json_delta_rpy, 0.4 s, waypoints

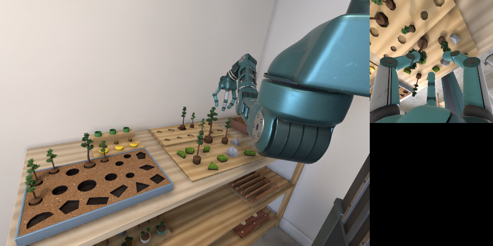R 380 -531 226, 3 -1 -100, -99 12 -3, 56, tips 0 -36 152, 31 18 153, -31 18 152. Base. Camera 94 365 477, 46 -81 -37, -84 -53 10

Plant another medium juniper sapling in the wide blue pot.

{"arm": {"position": {"x": -42.1, "y": -22.6, "z": -40.8}, "rotation": {"roll": 0.2, "pitch": 1.7, "yaw": -2.4}, "thumb": {"thumb_x": 0.0, "thumb_y": -0.1, "thumb_z": 0.0}, "index": {"index_x": -0.2, "index_y": -0.4, "index_z": -0.1}, "middle": {"middle_x": 0.2, "middle_y": 0.6, "middle_z": -0.1}}}
